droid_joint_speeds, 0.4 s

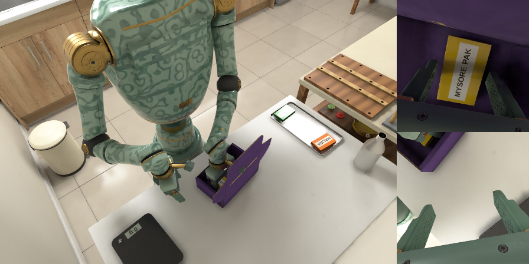R joints 7 20 -15 120 82 -134 14, 360 -192 157, 10 22 -97, 90 -44 0, 80. L joints 23 -5 -51 74 36 -103 92, 389 -18 29, 17 3 -99, 16 -99 -1, 66. Torso joints 417. Base. Camera 801 -361 1001, -54 33 -77, 59 80 -7

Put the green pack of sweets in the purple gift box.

[0.00, 0.00, -0.01, 0.00, 0.00, -0.01, 0.01, 0.28, -0.25, -0.08, 0.45, 0.88, 0.33, -1.17, 0.33, 0.40, -0.001, 0.000, 0.000, 0.000]
